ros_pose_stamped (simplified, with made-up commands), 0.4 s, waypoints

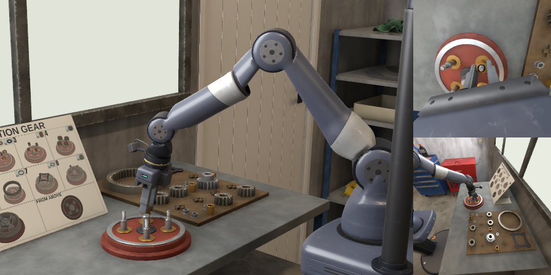R 571 251 72, 20 6 -98, 28 -96 0, 23. Base. Camera -532 1414 673, 60 -76 -25, -78 -62 2
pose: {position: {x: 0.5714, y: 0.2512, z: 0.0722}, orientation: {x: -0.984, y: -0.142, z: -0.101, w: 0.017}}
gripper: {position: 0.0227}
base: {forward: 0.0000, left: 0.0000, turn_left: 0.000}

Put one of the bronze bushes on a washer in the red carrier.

pose: {position: {x: 0.5719, y: 0.2503, z: 0.0564}, orientation: {x: -0.985, y: -0.142, z: -0.101, w: 0.016}}
gripper: {position: 0.0003}
